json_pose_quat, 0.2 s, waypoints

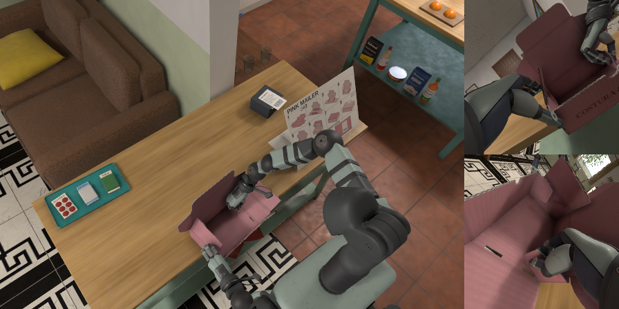R 474 -70 852, -3 -1 -100, 2 100 -1, 0, tips 14 25 103, 17 35 103, 4 33 102, -10 38 102. L 357 107 898, 62 -18 -76, -79 -14 -60, 72, tips 12 1 106, 16 -80 106, 3 -86 105, -11 -81 102. Base. Camera 47 333 2120, 42 -36 -83, -59 -81 5
{"right": {"position": [0.474, -0.070, 0.852], "rotation": [0.015, -0.010, -1.000, 0.005], "gripper": 0.000, "thumb": [0.014, 0.025, 0.103], "index": [0.017, 0.035, 0.103], "middle": [0.004, 0.033, 0.102], "ring": [-0.010, 0.038, 0.102]}, "left": {"position": [0.357, 0.107, 0.898], "rotation": [0.152, -0.689, 0.638, -0.308], "gripper": 0.072, "thumb": [0.012, 0.001, 0.106], "index": [0.016, -0.080, 0.106], "middle": [0.003, -0.086, 0.105], "ring": [-0.011, -0.081, 0.102]}, "base": [0.000, 0.000, 0.000]}

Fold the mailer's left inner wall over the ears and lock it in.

{"right": {"position": [0.473, -0.070, 0.850], "rotation": [0.017, -0.010, -1.000, 0.004], "thumb": [0.017, 0.059, 0.084], "index": [0.014, 0.015, 0.089], "middle": [0.005, 0.025, 0.097]}, "left": {"position": [0.362, 0.105, 0.898], "rotation": [0.166, -0.680, 0.639, -0.319], "gripper": 0.067, "thumb": [0.012, -0.002, 0.106], "index": [0.018, -0.077, 0.106], "middle": [0.003, -0.084, 0.106], "ring": [-0.011, -0.078, 0.102]}}
